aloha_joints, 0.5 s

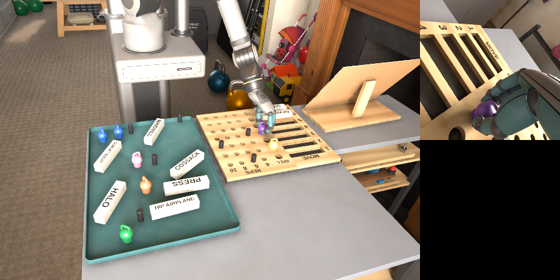R joints -36 46 10 110 65 -24 -44, 419 302 39, 0 0 -100, 97 26 0, 20, tips 13 23 104, 18 55 106, 4 56 105. Torso joints 516. Base. Camera 1096 -95 548, -76 26 -60, 29 96 5
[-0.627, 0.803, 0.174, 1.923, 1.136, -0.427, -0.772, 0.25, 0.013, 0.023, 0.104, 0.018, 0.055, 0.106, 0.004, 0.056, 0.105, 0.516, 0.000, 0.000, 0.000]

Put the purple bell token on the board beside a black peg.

[-0.625, 0.812, 0.175, 1.919, 1.126, -0.429, -0.763, 0.07, 0.014, 0.031, 0.102, 0.017, 0.049, 0.104, 0.004, 0.054, 0.104, 0.516, 0.000, 0.000, 0.000]
